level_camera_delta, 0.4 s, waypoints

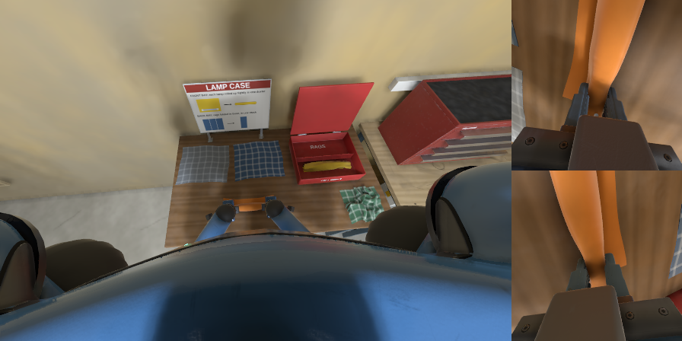R 70 887 249, -4 94 34, -9 -34 94, 24. L -128 887 230, -4 94 34, 9 34 -94, 24. Base. Head -6 63. Camera 919, 0 89 46, 100 0 0

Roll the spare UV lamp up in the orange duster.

R499500501465500497492 L500500501465500497492
